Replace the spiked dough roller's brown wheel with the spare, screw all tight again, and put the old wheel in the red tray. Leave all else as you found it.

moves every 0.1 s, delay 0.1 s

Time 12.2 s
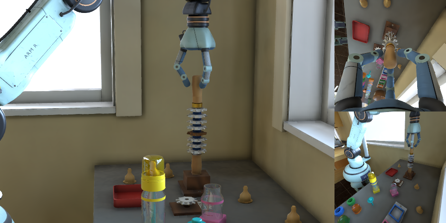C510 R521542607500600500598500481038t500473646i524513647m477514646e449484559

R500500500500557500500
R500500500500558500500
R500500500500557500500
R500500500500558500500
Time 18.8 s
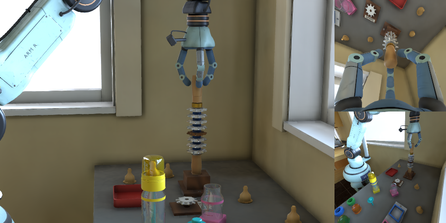C510 R521541607500600500502500600038t500473647i524513647m477514646e449484559

R500500500500557500500
R500500500500557500500
R500500500500557500500
R500500500500558500500
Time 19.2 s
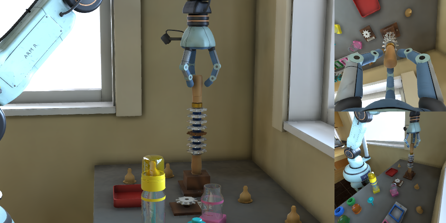C510 R521541607500600500577500564038t500473647i524513647m477514646e449484559

R500500500500558500500
R500500500500559500500
R500500500500557500500
R500500500500558500500
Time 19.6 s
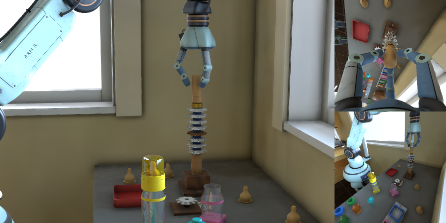C510 R521541607500600500598500482038t500473647i524513647m477514646e449484559

R500500500500558500500
R500500500500558500500
R500500500500558500500
R500500500500558500500
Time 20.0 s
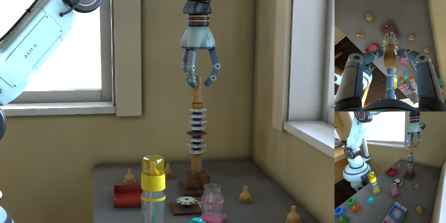C510 R521541607500600500550500413038t500473647i524513647m477514646e449484559

R500500500500557500500
R500500500500558500500
R500500500500554500500
R500500500500534500500
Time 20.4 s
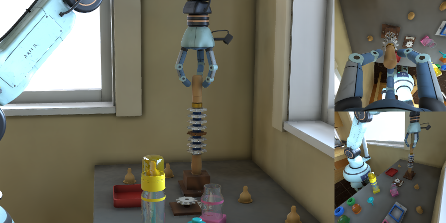C510 R521542607500600500466500406038t500473647i524513647m477514646e449484559

hold
hold
hold
hold
hold
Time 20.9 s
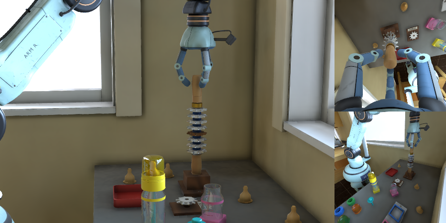C510 R521542607500600500440500420038t500473647i524513647m477514646e449484559

R500501500
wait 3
Rt500505500i496498500m504498500
hold
Rt500505500i496498500m504498500
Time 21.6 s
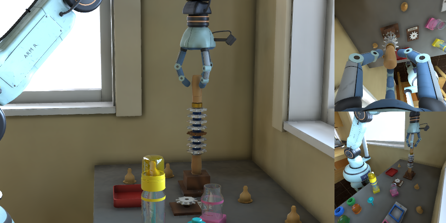C510 R521542607500600500440500420037t500474647i523513647m477514646e449483559

Rt500505500i496498500m504497500
Rt500505500i496498500
R500500500500495500500t500500499i496497500m499500500
R500500500500476500500t500503498i496498498m504497498
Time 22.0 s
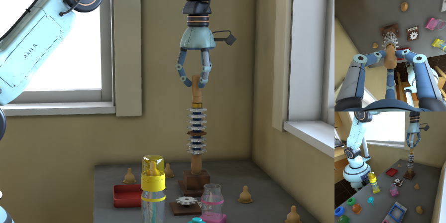C510 R521542607500600500440500420027t500479647i519511647m481511647e449483559

R500500500500455500500t500508497i492495496m510494496
R500500500500445500500t500512495i488492493m515492493
R500500500500442500500m515493493
R500500500500442500500
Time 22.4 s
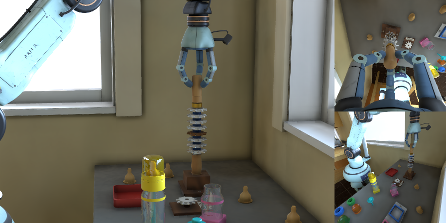C510 R521542607500600500492500400025t500480646i517511646m481510646e449484559

R500500500500442500500
R500500500500442500500
R500500500501442500500
R500499500501442500500
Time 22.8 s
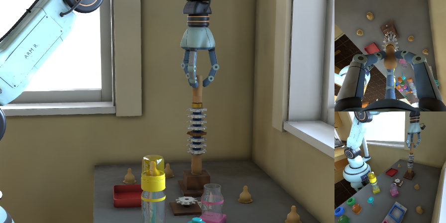C510 R521542607500600500570500429025t500480646i517510646m482511646e449484559

R500499499500443500500
R500500500500442500500
R500500500500441500500
R500499500500442500500
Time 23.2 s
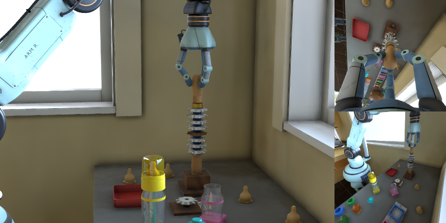C510 R521542607500600500600500508024t500480646i517510646m482511646e449484559

R500500500500442500500
R500500500500442500500
R500499500500442500500
R500500500500442500500
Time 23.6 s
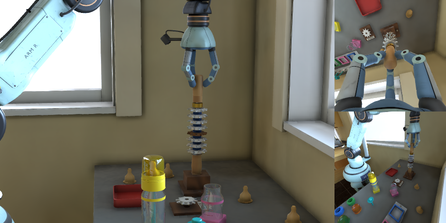C510 R521542607500600500558500581024t500480646i517510646m482511646e449484559

R500500500500442500500
R500499500500442500500
R500499500500443500500
R500500500500442500500
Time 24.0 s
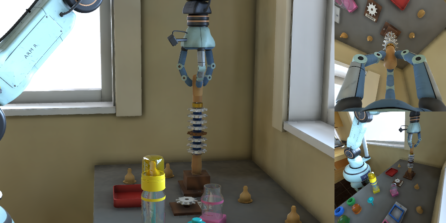C510 R521542607500600500475500597024t500480646i517510646m482511646e449484559

R500500500500441500500
R500499500500441500500
R500499500500443500500
R500500500500443500500
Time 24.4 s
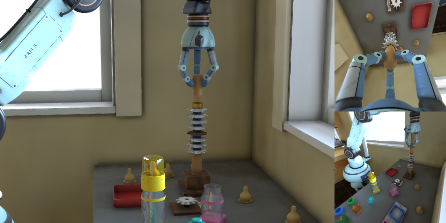C510 R521542607500600500410500543024t500480646i517510646m482511646e449484559

R499500500500447500500
R500499500500466500500
hold
R500500500
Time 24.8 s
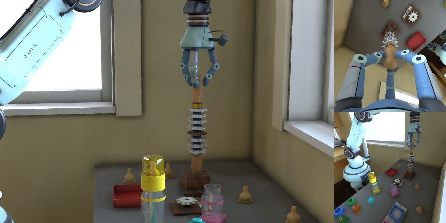C510 R521542607500600500404500473024t500480646i517510646m482511646e449484559

R499500500500500500500
Rt500507497i491493495m511495495
Rt500503499i497498498m504498498
R500499500500504500500t500499500i501501500m499500500
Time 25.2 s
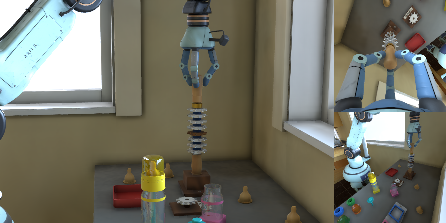C510 R521542607500600500404500472025t500480646i517510646m482511646e449484559

R500500500500524500500t500497500i502502500m497502500
R500500500500544500500t500495500i504503500m496502500
R500500500500553500500t500494500i505503500m495503500
R500500500500556500500t500496500m497501500
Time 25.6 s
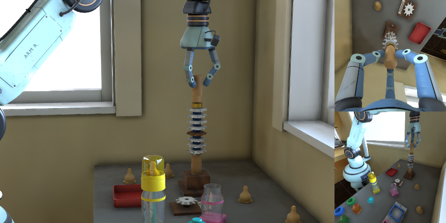C510 R521541607500600500401500515033t500476646i521512646m478513646e449484559

R500500500500557500500
R500500500500556500500i501500500
R500500500500557500500
R500500500500557501500
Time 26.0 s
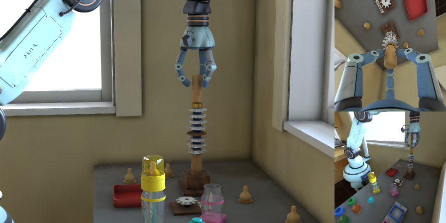C510 R521541607500600500446500584039t500473646i524514647m476513646e449483559

R500500500500556501500
R500501500500555500500
R500501500500556500500
R500500500500556500500
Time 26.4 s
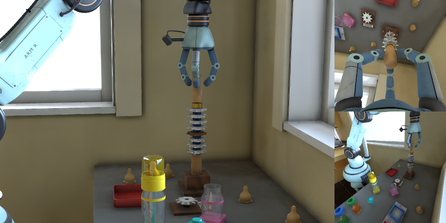C510 R521542607500600500527500596039t500473646i524514647m476513646e449484559

R501500500500557500500
R500500500500557500500
R500500500500555500500
R500500500500557500500
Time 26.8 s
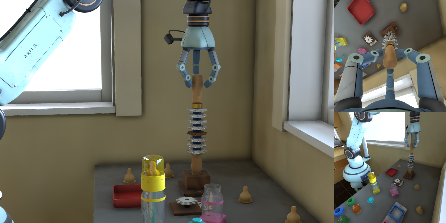C510 R521542607500600500590500543039t500473646i524514647m476513646e449484559

R500500500500556500500
R500500500500552500500
R500500500500532500500
R500500500500513500500
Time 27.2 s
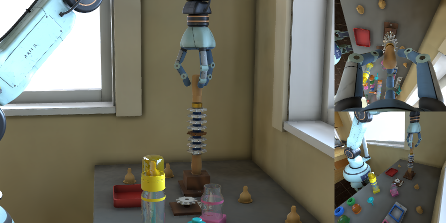C510 R521542607500600500595500468039t500473646i524514647m476513646e449484559

hold
hold
Rt500504500i496498500m504498500
R500500500500499500500
Rt500504500i496498500m504498500
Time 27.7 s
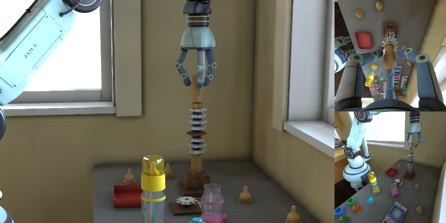C510 R521542607500600500593500463037t500474646i523513647m477513646e449484559

Rt500504500i496497500m504498500
R500500500500499500500t500504500i496497500m504498500
R500500500500495500500t500502500i496497500m504498500
R500500500500477500500t500502499i497498498m503498498
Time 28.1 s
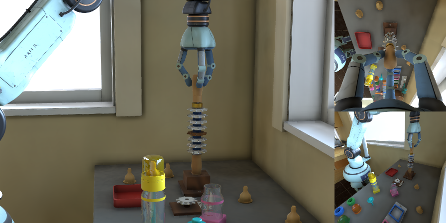C510 R521542607500600500593500464028t500478647i519511647m481511647e449484559

R500500500500457500500t500507497i492495496m508495496
R500500500500446500500t500511495i487492493m514493493
R500500500500445500500i487492493
R500500500500444500500
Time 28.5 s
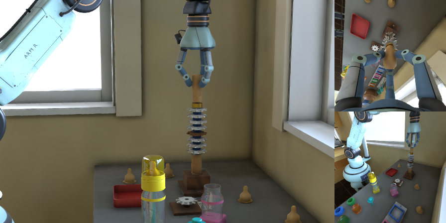C510 R521542607500600500598500517025t500479646i517510646m482509646e449484559

R500499500500443500500
R500499500500444500500
R500500500500444500500
R500499499500443500500
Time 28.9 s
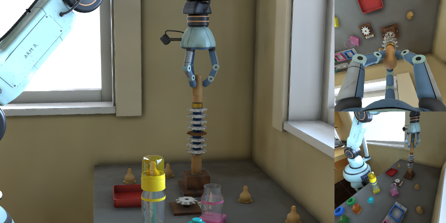C510 R521542607500600500553500585025t500479646i517510646m482509646e449484559

R500499499500444500500
R500499500500444500500
R500499500500444500500i489491494m514495494
R500500500500444500500
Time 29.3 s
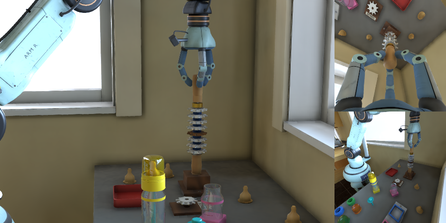C510 R521542607500600500471500596025t500479646i517510646m482509646e449484559

R500501500500444500500
R500500500500444500500
R500500500500444499500
R500500500500445499500
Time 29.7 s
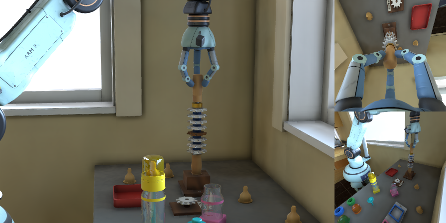C510 R521541607500600500409500541025t500479646i518509646m483510646e449484559

R499499500500447500500i487493493m512493494
R500497500500467500500
R500495500
R500493500
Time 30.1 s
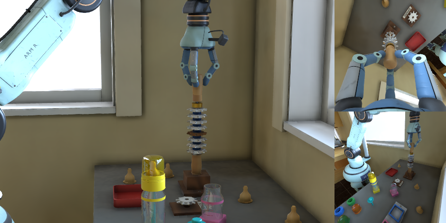C510 R521541607500600500404500473025t500479646i518510646m483510646e449484559

R500492500500500500500
R500495500
R500498500
hold
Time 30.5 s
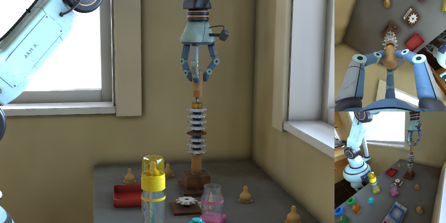C510 R521538607500600500404500472025t500479646i518510646m483510646e449484559

hold
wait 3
R497495501500502500500
R493490503500507500500
R481491506500517500500
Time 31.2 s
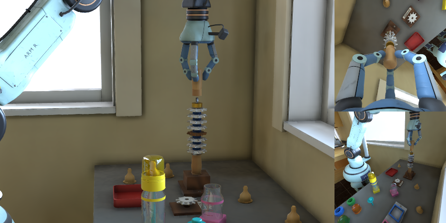C510 R520537607500600500403500474025t500479646i518510646m483510646e448484559

R470496510500526500500
R462499513500533500500
R458501514500538501500
R461506513500540501500
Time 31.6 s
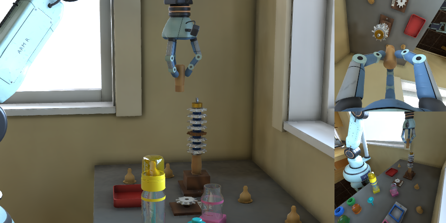C510 R506535612501600500401501516025t500479646i518510646m483510646e440477558

R466512511500541500500
R473519508500541500500
R479525507500542501500
R486533505500541501500
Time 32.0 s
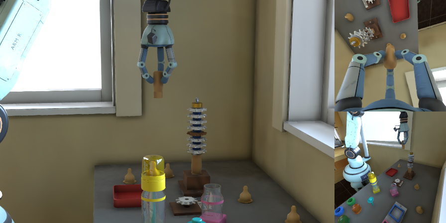C510 R492542616501600500428501570025t500479646i518510646m483510646e432472555

R492539503500541500500
R497543501500540500500
R499546500500540500500
R500547499500540500500
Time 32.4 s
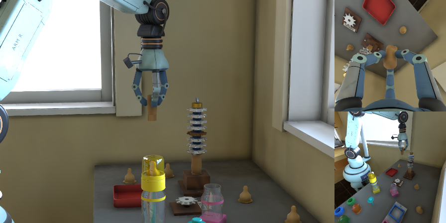C510 R489559617500600499481501598025t500479646i518510646m483510646e432473556

R500548499501541500500
R500547500501541500500
R500547500500541500500
R500547500500540500500
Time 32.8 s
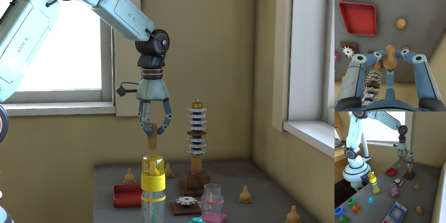C510 R489580617500600500542500591025t500479646i518510646m483510646e437477561

R500546499500540500500
R500541499500536500500
R500535500500530499500
R500524500500519499500
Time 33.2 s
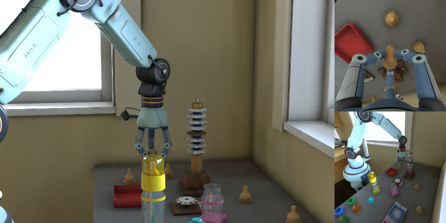C510 R489600617499600500584501555025t500479646i518510646m483510646e443483566

R500514500500510500500
R500507500
R500505500
R500503500
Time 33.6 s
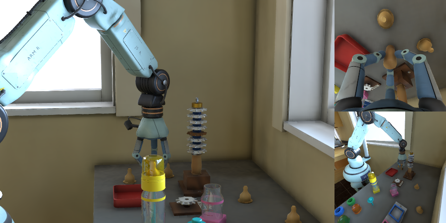C510 R489606617500600500590501543025t500479646i518510646m483510646e446486569

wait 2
Rt500505498i493496497m506496497
R500500500t500500501i499500500m501500500
Rt500498500i502501500m498501500
Rt500496500i503502500m497502500
R500500500t500491499i507504500m492505500
Rt500492500i507505500m492505500
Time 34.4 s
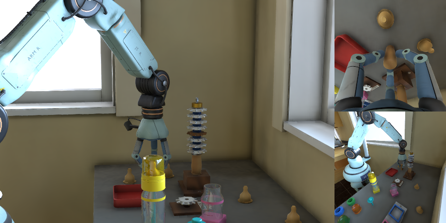C510 R489606617500600500590500543031t500476646i521511646m480511646e446487569

Rt500495500i505503500
hold
R500498500500501500500i499500500m501499500
R500492500500505500500t500504499i494497499m506496499
